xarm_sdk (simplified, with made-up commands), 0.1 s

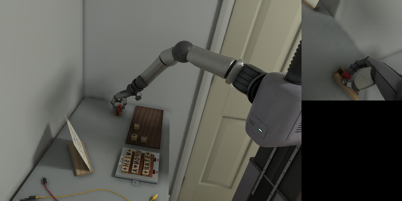R 464 -566 831, 5 -2 -100, 94 -34 5, 20, tips 13 23 105, 20 56 105, 5 56 105, -9 34 55. Base. Camera 681 500 1495, -30 -82 -48, -95 27 14
arm.set_servo_cartesian([464.0, -565.9, 831.2, 177.0, -0.1, 70.2])
arm.set_gripper_position(214)
arm.move_thumb(12.8, 22.8, 104.6)
arm.move_index(19.8, 55.6, 105.1)
arm.move_middle(5.4, 55.7, 104.8)
arm.move_ring(-8.5, 34.1, 55.3)
base.move(0.0, 0.0, 0.0)

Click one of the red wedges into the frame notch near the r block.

arm.set_servo_cartesian([463.7, -566.2, 830.6, 177.0, 0.0, 70.2])
arm.set_gripper_position(196)
arm.move_thumb(12.8, 25.3, 104.6)
arm.move_index(19.8, 53.7, 105.1)
arm.move_middle(5.4, 54.3, 104.8)
arm.move_ring(-8.6, 34.1, 55.4)
